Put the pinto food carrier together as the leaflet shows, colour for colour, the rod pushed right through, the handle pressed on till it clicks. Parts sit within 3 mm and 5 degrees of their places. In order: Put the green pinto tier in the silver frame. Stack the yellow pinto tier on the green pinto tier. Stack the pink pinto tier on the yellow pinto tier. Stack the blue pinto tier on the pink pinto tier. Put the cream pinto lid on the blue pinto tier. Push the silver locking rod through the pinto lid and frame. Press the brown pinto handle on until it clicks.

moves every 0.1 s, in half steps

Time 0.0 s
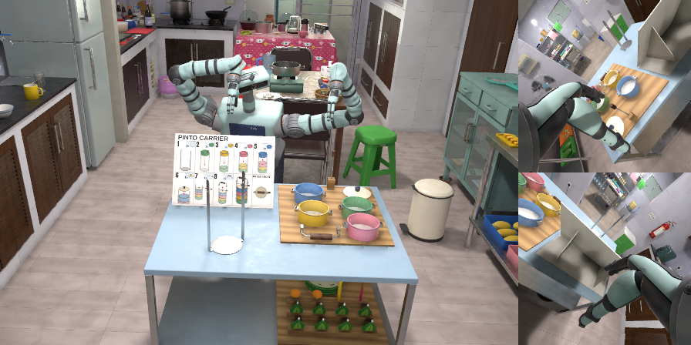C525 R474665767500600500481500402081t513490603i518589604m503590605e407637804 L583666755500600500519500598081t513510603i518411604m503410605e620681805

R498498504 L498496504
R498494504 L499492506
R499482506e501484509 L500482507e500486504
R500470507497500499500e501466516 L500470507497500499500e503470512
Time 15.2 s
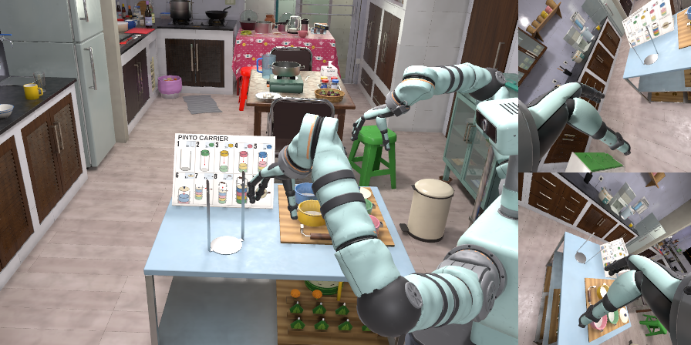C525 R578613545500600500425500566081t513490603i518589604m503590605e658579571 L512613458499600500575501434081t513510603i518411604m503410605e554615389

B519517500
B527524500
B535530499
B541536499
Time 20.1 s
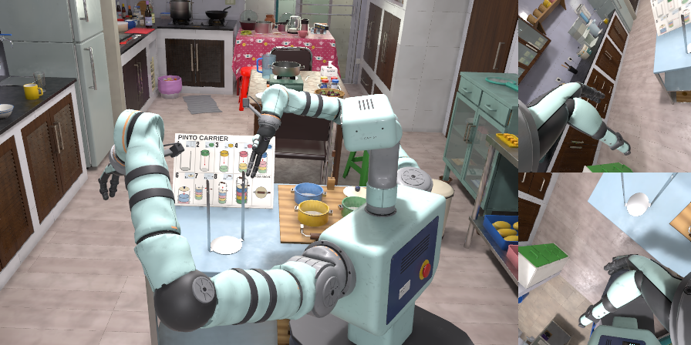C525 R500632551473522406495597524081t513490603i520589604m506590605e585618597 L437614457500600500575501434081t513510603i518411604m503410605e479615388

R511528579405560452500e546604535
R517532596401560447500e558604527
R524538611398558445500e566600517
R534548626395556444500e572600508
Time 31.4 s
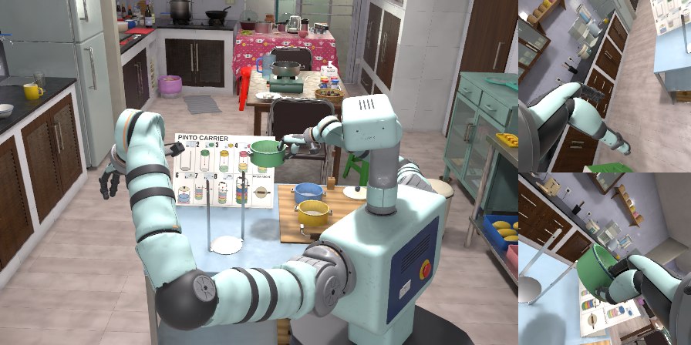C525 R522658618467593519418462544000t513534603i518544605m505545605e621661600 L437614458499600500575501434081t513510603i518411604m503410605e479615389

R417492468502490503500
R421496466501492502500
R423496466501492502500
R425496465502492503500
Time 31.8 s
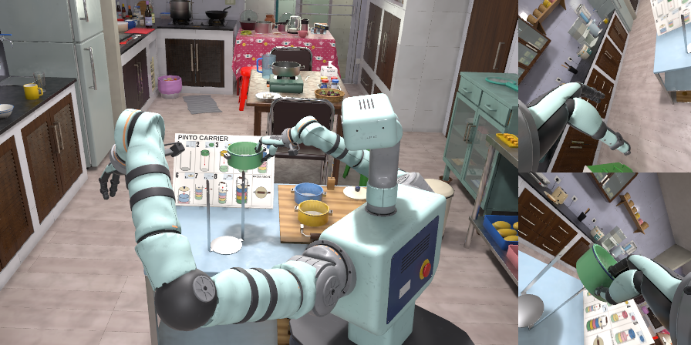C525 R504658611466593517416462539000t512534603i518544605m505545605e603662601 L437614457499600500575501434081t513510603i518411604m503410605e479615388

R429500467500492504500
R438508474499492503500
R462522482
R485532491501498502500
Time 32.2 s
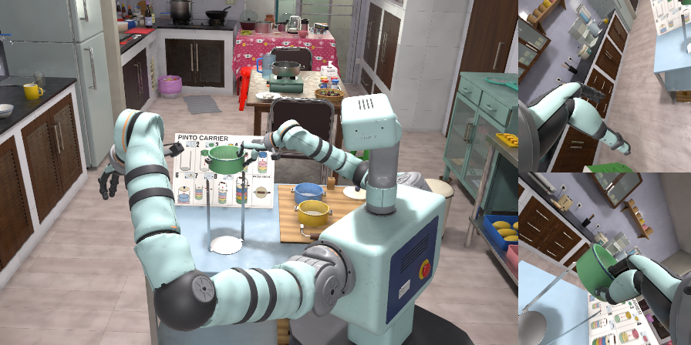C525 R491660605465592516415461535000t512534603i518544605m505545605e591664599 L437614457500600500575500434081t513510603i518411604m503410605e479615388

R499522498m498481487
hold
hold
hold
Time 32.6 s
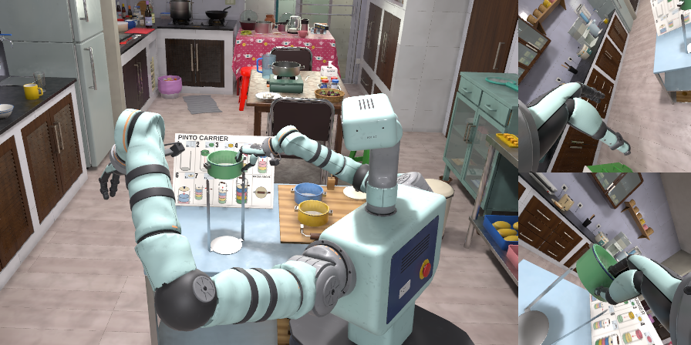C525 R490664605464592516415461534000t512534603i518544605m505545605e592666599 L438614457499600500575501434081t513510603i518411604m503410605e479615388

hold
hold
hold
R504498500
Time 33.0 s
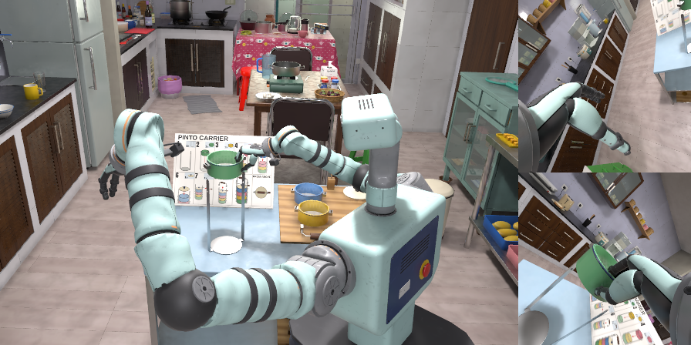C525 R490664605464592516415461534000t512534603i518544605m505545605e592666599 L437614457500600500575501434081t513510603i518411604m503410605e479615388

hold
R504496500
hold
hold
R506514501498500501500
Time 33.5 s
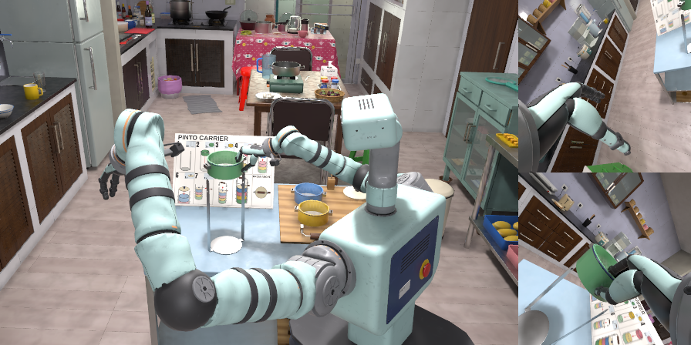C525 R490664605464592515415461534000t512534603i518544605m505545605e592666599 L437614457499600500575501434081t513510603i518411604m503410605e479615388

R507532503496502500500
R506540501
R504540500
R504532500
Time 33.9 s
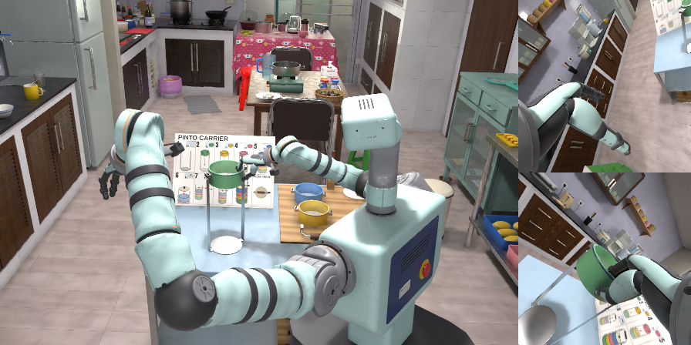C525 R491674605464592514415462536000t512534603i518544605m505545605e594671597 L437614457499600500575501434081t513510603i518411604m503410605e479615388

R504520500
R503514498
R502512499
R503506501t504530483i497484492m498481486
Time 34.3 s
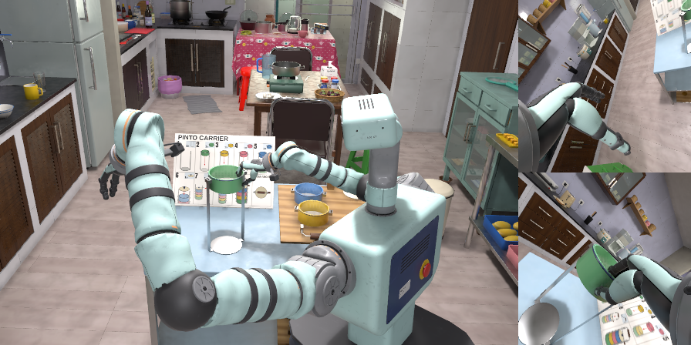C525 R491678605464592514415462536000t512534603i518544605m505544605e595674596 L437614457499600500575501434081t513510603i518411604m503410605e479615388

hold
hold
R503496498i496486493
hold
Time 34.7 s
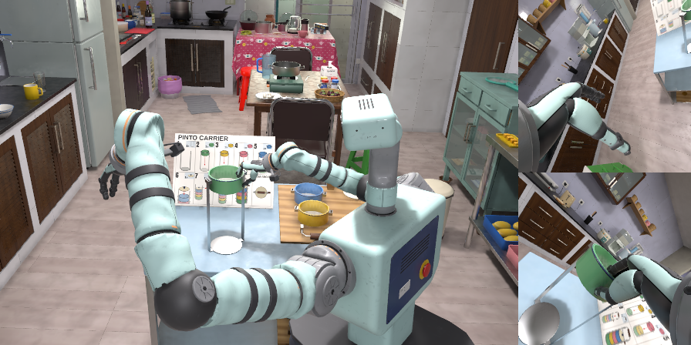C525 R491678605464592514415462536000t512534603i518545605m505544605e595674596 L437614457499600500575501434081t513510603i518411604m503410605e479615388

hold
R503514501i499482491
R503534501
R503554501
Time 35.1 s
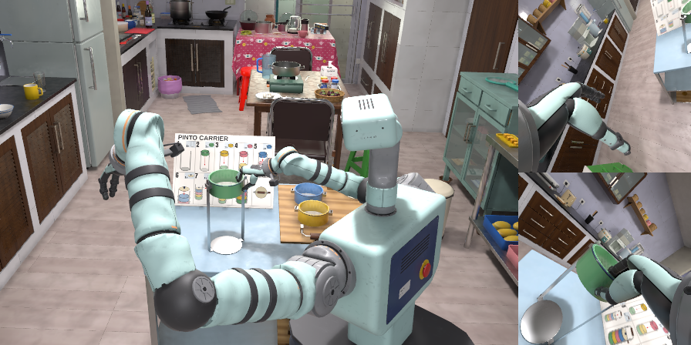C525 R491683605464592514415462536000t512533603i518544605m505544604e596676595 L437614457500600500575501434081t513510603i518411604m503410605e479615388

R503570501i498484491
R503578501498500501500
R503578498
R503578498i497485493
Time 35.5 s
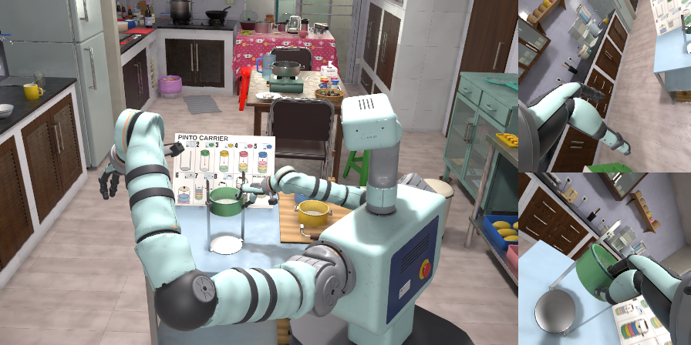C525 R491701605464593513415462536000t512533603i519544604m505544604e599685591 L437614457499600500575501434081t513510603i518411604m503410605e479615388

R502578499
R502578499500502500500
R503576498
R504576500
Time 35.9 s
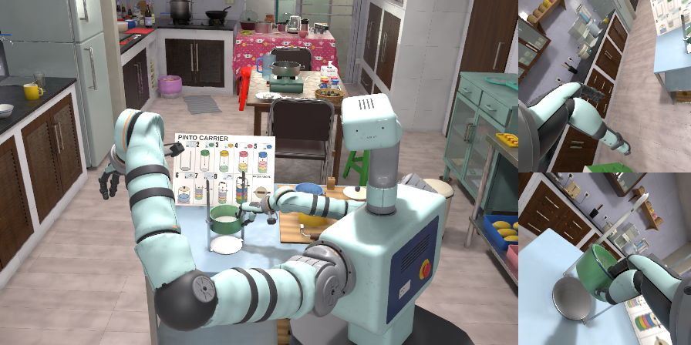C525 R491719605465593513415463537000t512533603i519544605m505544604e600692586 L437614457499600500575501434081t513510603i518411604m503410605e479615388

R502576499499500503500
R502570499
R503560501
R503542498
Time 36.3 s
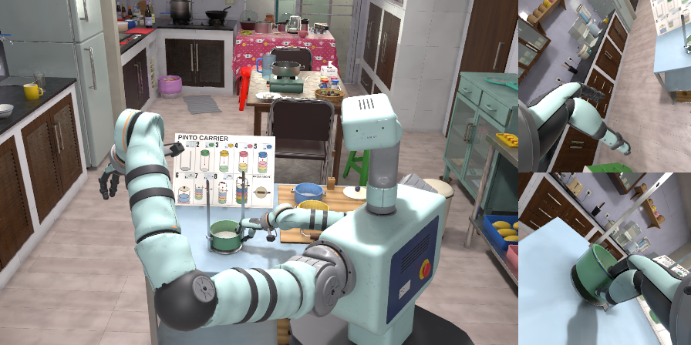C525 R491735605464593512415462537000t512533603i519544605m505544604e599698581 L437614457499600500575501434081t513510603i518411604m503410605e479615388

R502524499500502500500t503524489i498488494m499485491
R502510499t501508497i500496498m500495497
R503500501500500500500t500499500i500501500m500501500
Rt500499500i501501500m500501500
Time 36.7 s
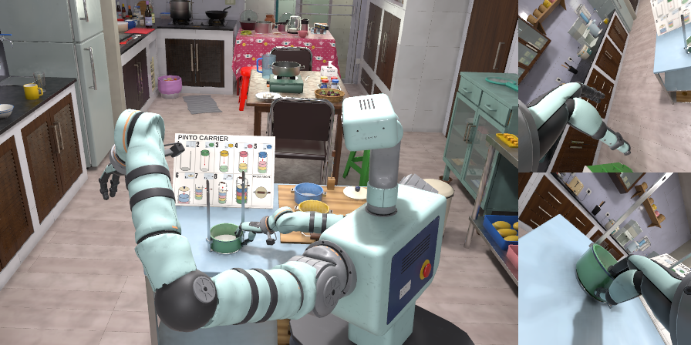C525 R491737605464593512415462537002t512532604i519546605m505546605e599699579 L438614457499600500575501434081t513510603i518411604m503410605e479615388

R503500501t500498500i500501500m500501500
Rt500498500i500502500m500501500
Rt500494500i500506500m500506500
Rt500488501i500511500m500512500
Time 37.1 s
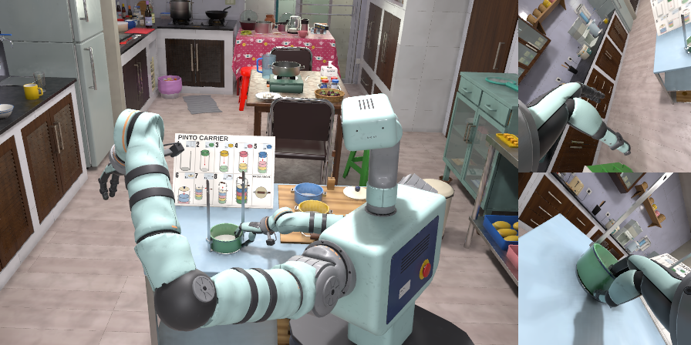C525 R491737605464593512415462537009t512528604i519550605m505550605e599699579 L437614457500600500575500434081t513510603i518411604m503410605e479615388

Rt501490501i501509500m500510500
Rt501494501i501506500m500506500
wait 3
Rt500501500
hold
hold
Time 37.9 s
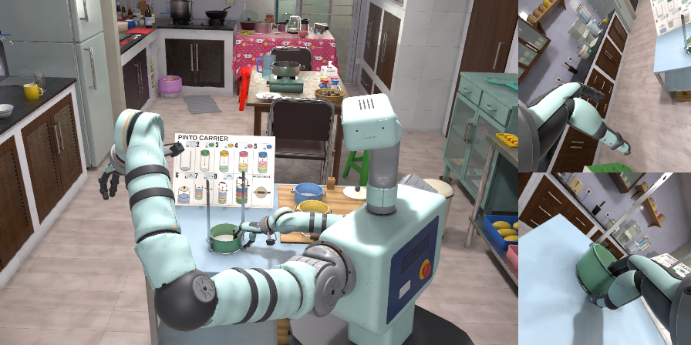C525 R491737605464593512415462537025t513521605i520558605m505558605e599699579 L437614457499600500575501434081t513510603i518411604m503410605e479615388

R503466501
R505434497
R514424481
R526426467
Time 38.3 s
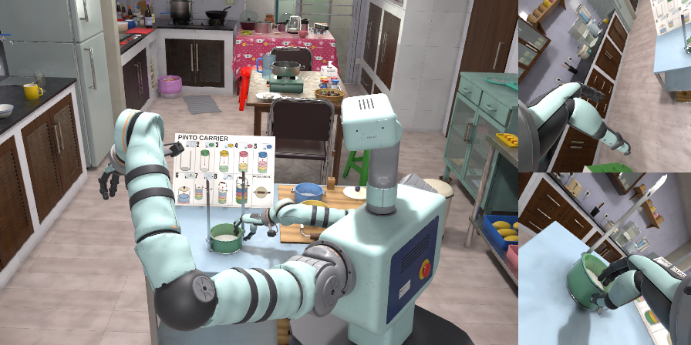C525 R492726604464593512415462537024t513521605i520558605m505558605e601697582 L437614457500600500575500434081t513510603i518411604m503410605e479615388

R547434455500506500500
R564446456500514500500t500499500i500501500m500501500
R570464486500524500500
R566482521499534498500
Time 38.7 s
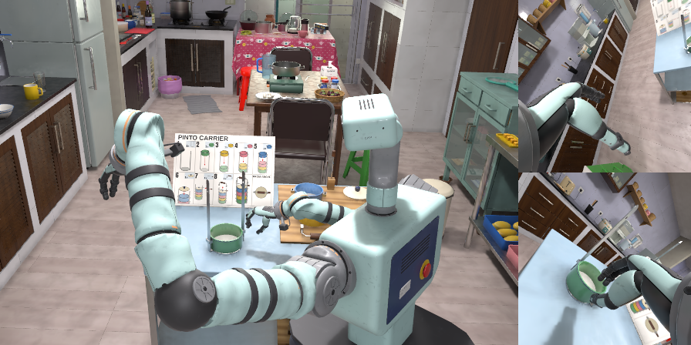C525 R504715597466592516420462546025t513520605i520558605m505559605e610700579 L437614457500600500575501434081t513510603i518411604m503410605e479615388

R561492539499538498500
R558496546499538498500
R559498550499540498500
R560498549501540497500e512512482
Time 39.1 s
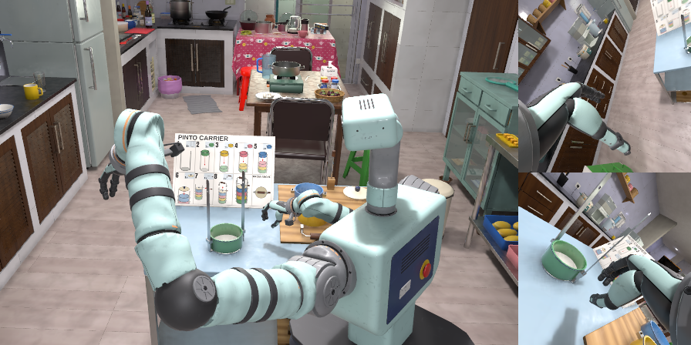C525 R517713606472593524435463567026t513520605i520559605m505559605e615704574 L437614457500600500575500434081t513510603i518411604m503410605e479615388

R559498547501538497500
R558496549501538497500
R558496549501540497500
R558496549500540500500
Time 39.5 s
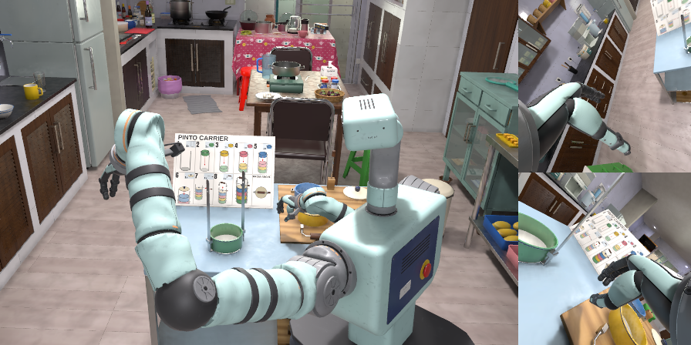C525 R529713617481593531456464583026t513520605i520559605m505559605e617706570 L437614457499600500575501434081t513510603i518411604m503410605e479615388

R559498550500538500500e498508489
R560498549501538497500e495506492
R560498549501540497500e487506491
R558498549501540497500e484506494
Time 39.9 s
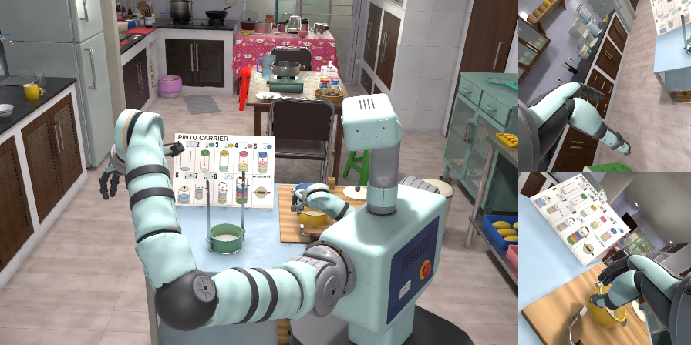C525 R542712628491594534481465592026t513520605i520559605m505559605e616708568 L437614457499600500575501434081t513510603i518411604m503410605e479615388

R556498550501538497500e482504498
R556500550501538497500e483502499
R556512547501538497500e486502500
R550528541500534500500e490502499
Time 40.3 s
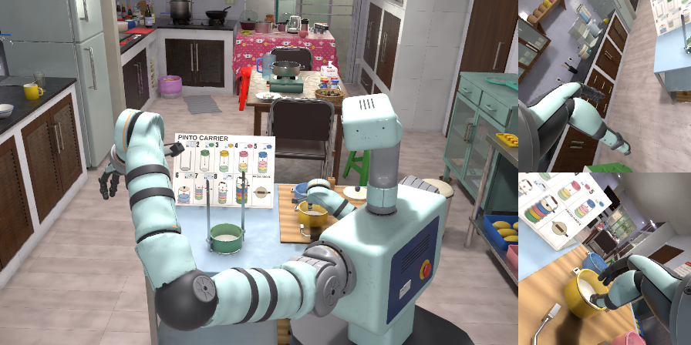C525 R554713639502594535507465593026t513520605i520559605m505559605e613708567 L437614457499600500575501434081t513510603i518411604m503410605e479615388

R532546527500520500500e501502494
R514554510502508499500e507502493
R506536501e507502496
Re502502499
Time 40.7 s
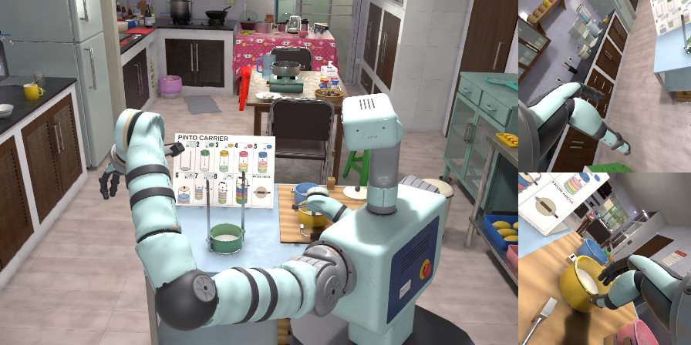C525 R558723642506593535516464592026t513520605i520559605m505559605e614709566 L437614457499600500575501434081t513510603i518411604m503410605e479615388

hold
hold
R497520499497500499500
R493544497
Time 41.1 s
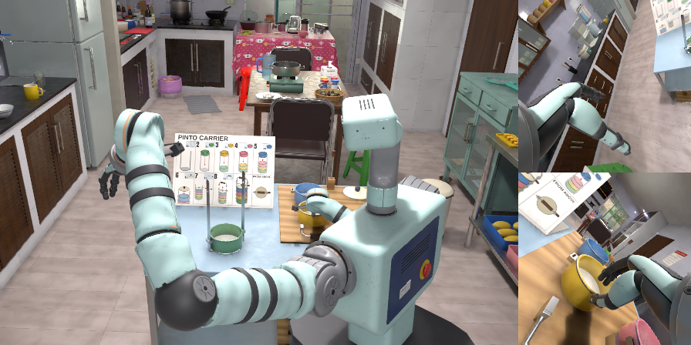C525 R558724642506594535516465592026t513520605i520559605m505559605e614709566 L437614457499600500575501434081t513510603i518411604m503410605e479615388

R496552498
R499548498e506500498
R502528499
R502508499
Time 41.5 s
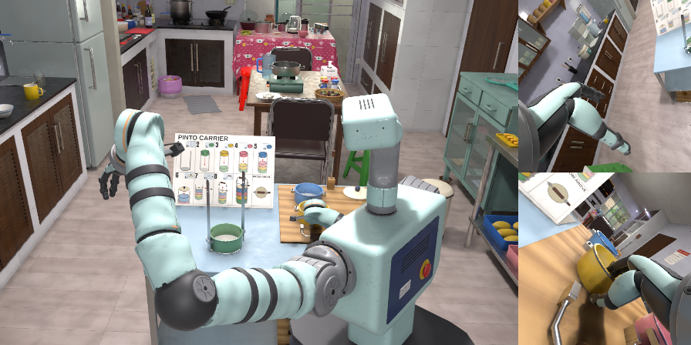C525 R557735642506594534516465592026t513520605i520559605m505559605e614710565 L437614457499600500575501434081t513510603i518411604m503410605e479615388

hold
Rt500504500i500498500m500497500
Rt500506500i500496500m500495500
Rt500506500i500496500m500495500
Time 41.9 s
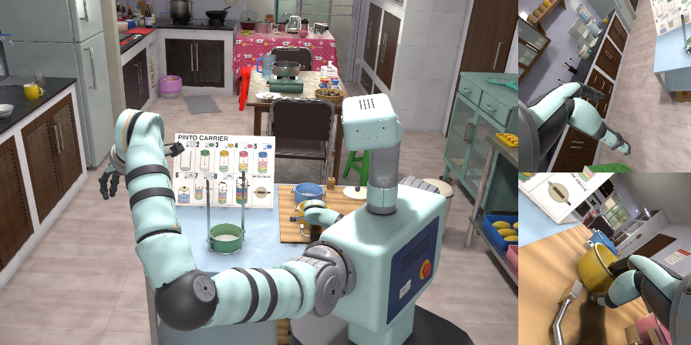C525 R557735642506594534516465593020t513524605i520556605m505556605e614710565 L437614457499600500575501434081t513510603i518411604m503410605e479615388

Rt500506500i500495500m500495500
Rt500505500i500495500m500495500
R503498501500502500500t500505500i500495500m500495500
Rt500505500i500495500m500495500
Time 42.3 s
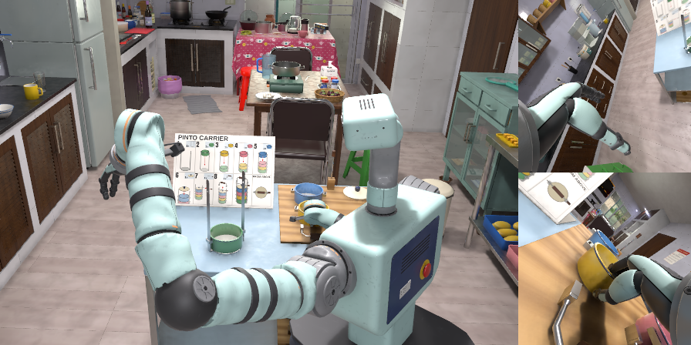C525 R557735642506594534516465592008t513530605i520551605m505550605e614710565 L437614457499600500575501434081t513510603i518411604m503410605e479615388

Rt500505500i500495500m500495500
R502496499i500495500m500495500
Rt500500499i500495500m500495500
Rt500504499i500499500m500498499
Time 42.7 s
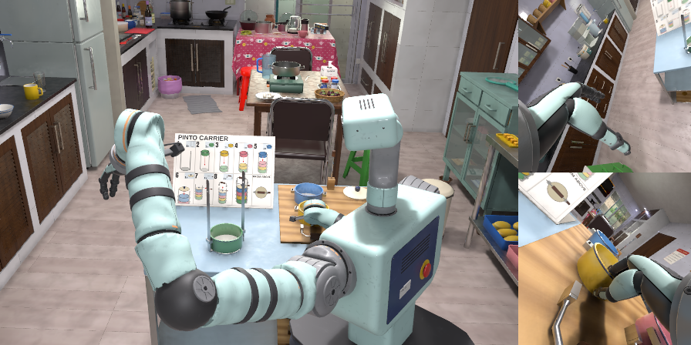C525 R557735642506594534516465592003t513531605i520546606m505546606e614710565 L437614457499600500575501434081t513510603i518411604m503410605e479615388

Rt501518493i499493497m499493496
Rt504532484i497488493m499488492
Rt506538477i496483491m498483489
R502494499i496483491
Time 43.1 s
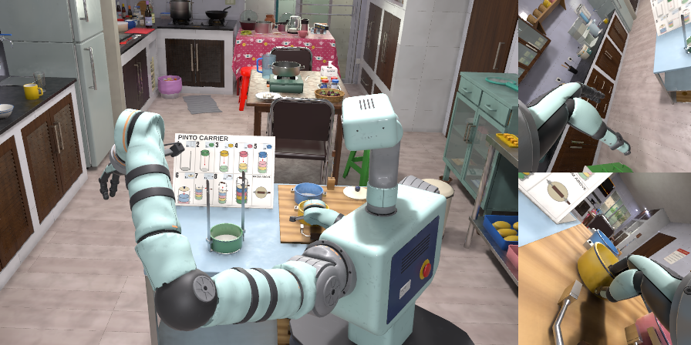C525 R557735642506594534516466592000t513535604i520546605m507546605e614710565 L437614457499600500575501434081t513510603i518411604m503410605e479615388

R502482499i496482491
R503464501t506534479m497482489
R503444501
R502430499
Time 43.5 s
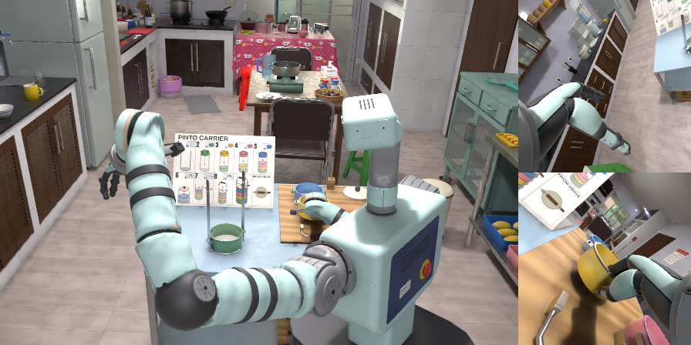C525 R557727642506594534516466593000t512535604i520546605m505546605e613710565 L437614457499600500575501434081t513510603i518411604m503410605e479615388

R502424499e487494513
R502428499e486492516
R500454500
hold
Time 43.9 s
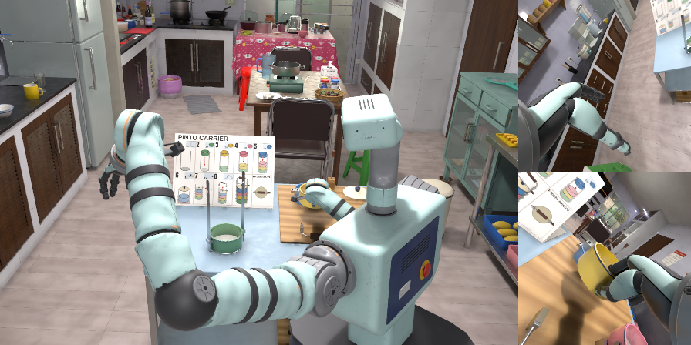C525 R557715642506594534516466593000t512535604i520546605m505546605e610709568 L437614457499600500575501434081t513510603i518411604m503410605e479615388

R502496499
hold
R501494497
R492480491503496501500
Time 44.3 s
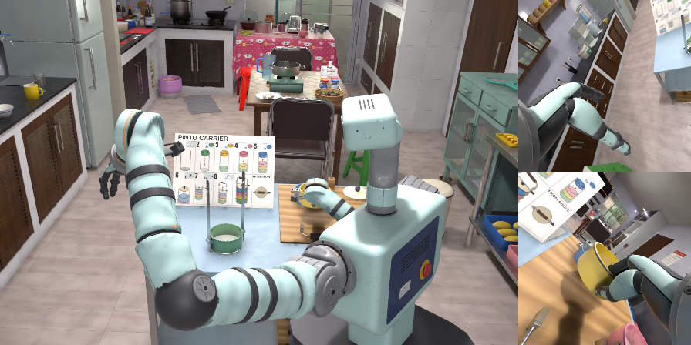C525 R557715642506594534516466593000t512535604i520546605m505546605e610709568 L437614457499600500575501434081t513510603i518411604m503410605e479615388

R478462481503492501500
R463442469500488500500
R452426462500484500500
R448420460500484500500e445490507
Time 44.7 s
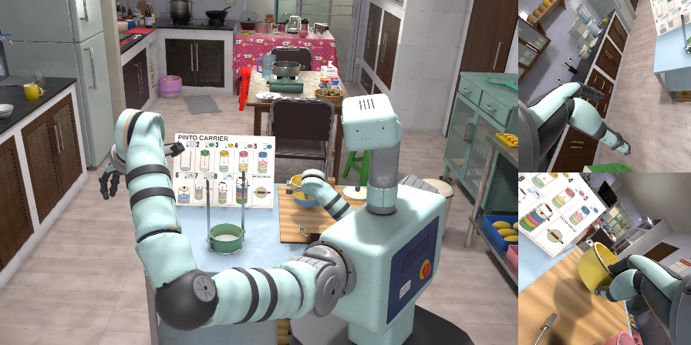C525 R548702635502594535507465594000t512535604i520546605m505546605e603708568 L437614457499600500575501434081t513510603i518411604m503410605e479615388

R447420458500484500500
R448418460500484500500
R448418460500484500500
R448420460503482501500e428474503
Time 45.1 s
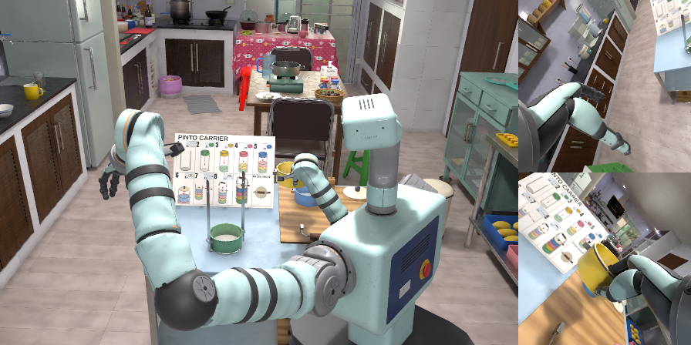C525 R535685626498594534495466594000t512535604i520546605m505546605e587705568 L437614457499600500575500434081t513510603i518411604m503410605e479615388

R448420460503482501500e430470502
R448420460500484500500e423464499
R446420461500484500500t507534479m498481488e424458497
R444422465500482500500e427452497
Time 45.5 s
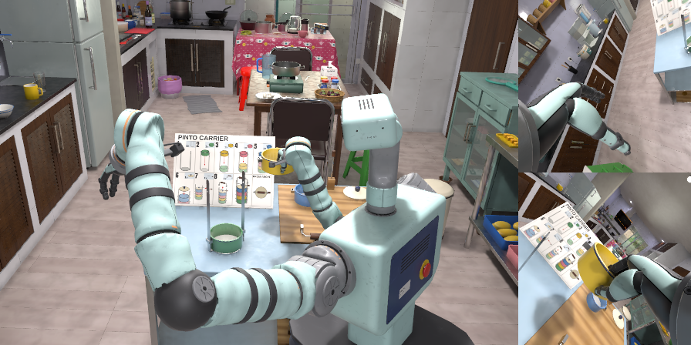C525 R523668618494594534483465592000t512535604i520546605m506546605e571697568 L437614457499600500575501434081t513510603i518411604m503410605e479615388

R441426467501480502500
R433448470501478502500
R427474468501476502500
R427490464501476502500
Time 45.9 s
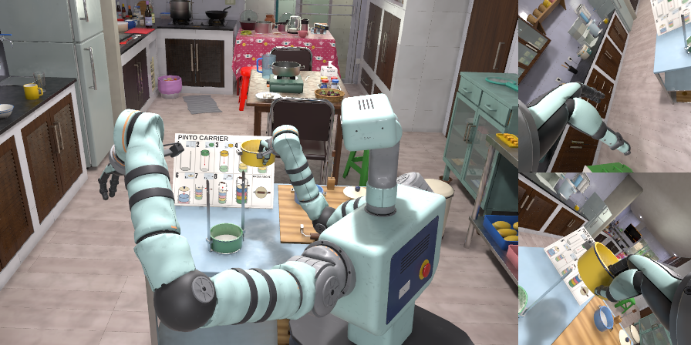C525 R507659610488594533467465588000t513535604i520546605m506546605e559688567 L437614457500600500575501434081t513510603i518411604m503410605e479615388

R432496461501476502500e486486500
R435496459501478502500e488486500
R438498459501478502500e489484502
R442502461499480503500e497484514
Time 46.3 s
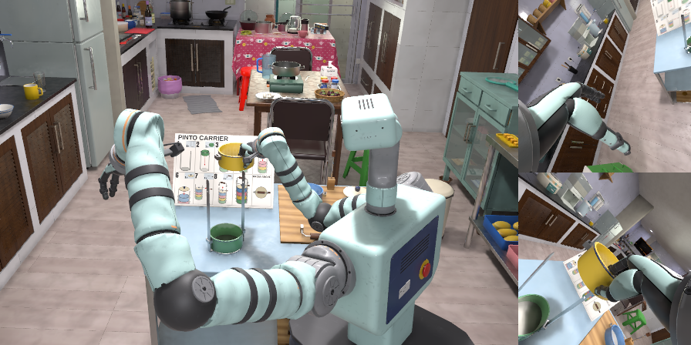C525 R491659601483594531453465581000t513535604i520546605m506546605e555685566 L437614457499600500575501434081t513510603i518411604m503410605e479615388

R451512468499482503500e508484528
R471524481e520494530
R491532494e523506521
R502522499498498501500
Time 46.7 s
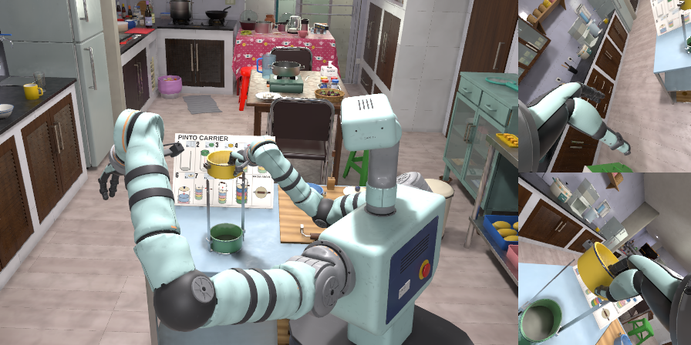C525 R485665598481594530449465578000t513535604i520546605m506546605e558683571 L437614457500600500575500434081t513510603i518411604m503410605e479615388

hold
R504498500
hold
hold
R503496501501500502500t508534479i495482490m498481487
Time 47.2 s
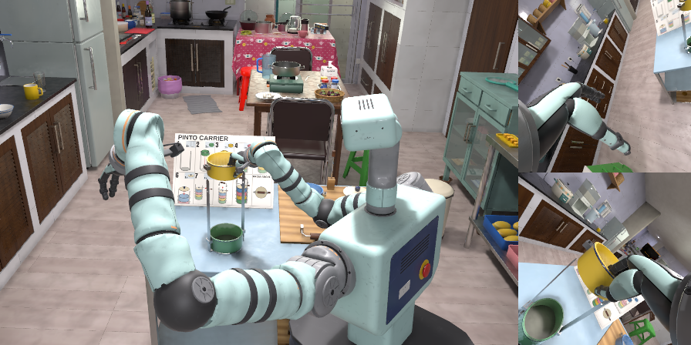C525 R485665598481594529448465578000t513535604i520546605m506546605e559684571 L437614457500600500575501434081t513510603i518411604m503410605e479615388

hold
hold
R507514503500502500500
R508532505498504501500
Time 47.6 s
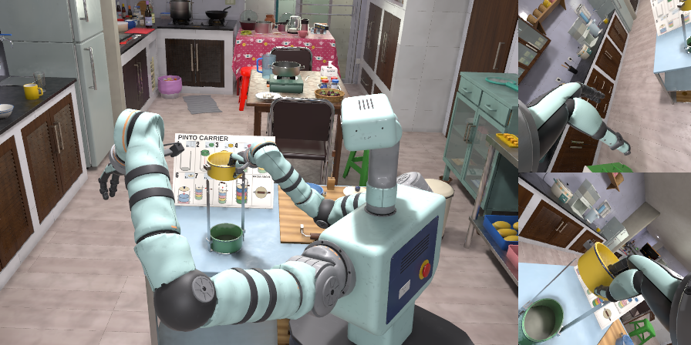C525 R485667598481594529449465578000t513535604i521545605m505546605e559685571 L437614457499600500575501434081t513510603i518411604m503410605e479615388

R505538504
R504536502
R504528500
R504518500
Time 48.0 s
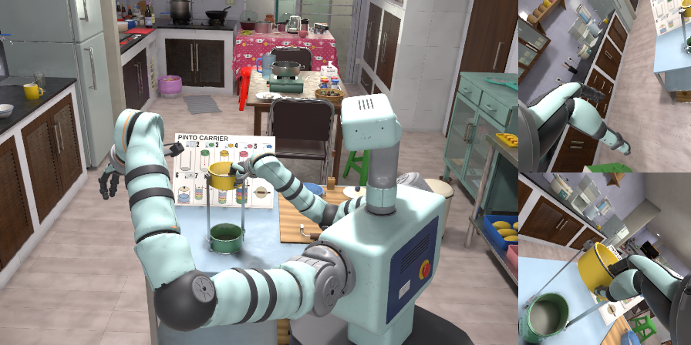C525 R485674598481594529450466579000t513535604i521545605m505546605e564689571 L437614457500600500575501434081t513510603i518411604m503410605e479615388

R504512500
R502512499
R503506501
R504500500
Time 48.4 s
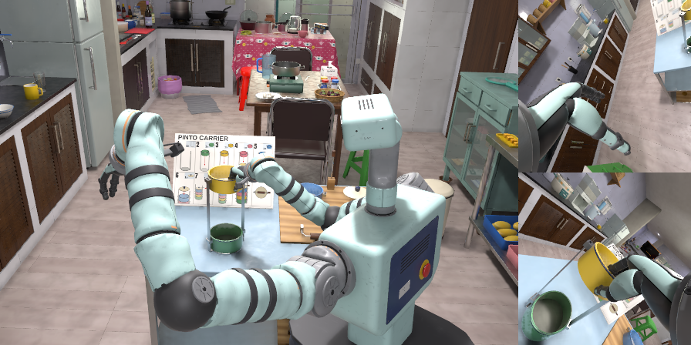C525 R485678598481594529450466579000t513535604i521545605m505546605e565690571 L437614457500600500575501434081t513510603i518411604m503410605e479615388

hold
hold
R503514501
R503536501e520510509
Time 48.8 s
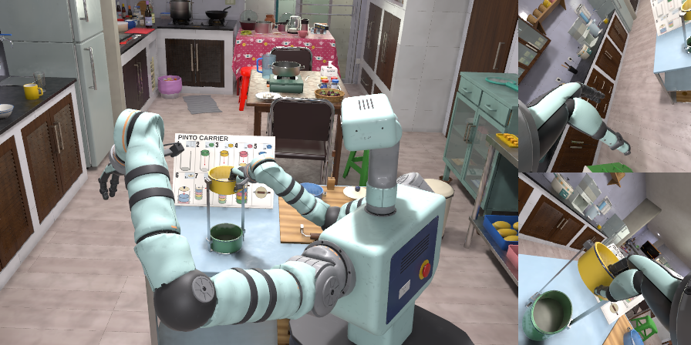C525 R485680598481594528450466579000t513535604i521545605m505546605e566691571 L437614457500600500575501434081t513510603i518411604m503410605e479615388

R504560500500500500500e532516508
R504578500e535522503
R504586500e536524501
R504588500500498500500e533522500
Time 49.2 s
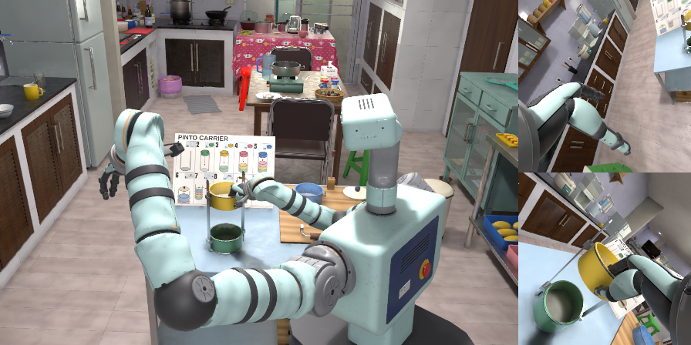C525 R485694598481594528450466579000t513535604i521545605m505546605e573696572 L437614457499600500575501434081t513510603i518411604m503410605e479615388

R503586501e529518500
R503584501i495481490e525516498
R504580500500500500500e521514496
R504570500e514510496
